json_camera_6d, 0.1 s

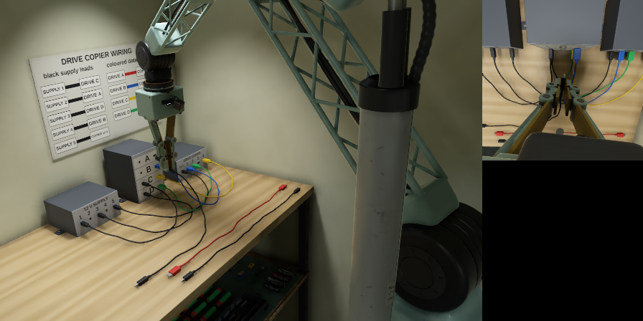R -236 7 1285, 2 91 41, 66 -32 68, 10. Base. Camera 613, -5 -93 -37
{"arm": {"position": [-0.236, 0.007, 1.285], "rotation": [-0.753, -0.256, 0.606, 0.658, -0.321, 0.682], "gripper": 0.010}, "base": [0.000, 0.000, 0.000]}

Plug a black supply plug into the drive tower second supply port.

{"arm": {"position": [-0.278, 0.024, 1.289], "rotation": [-0.807, -0.242, 0.539, 0.591, -0.326, 0.738], "gripper": 0.000}, "base": [0.000, 0.000, 0.000]}
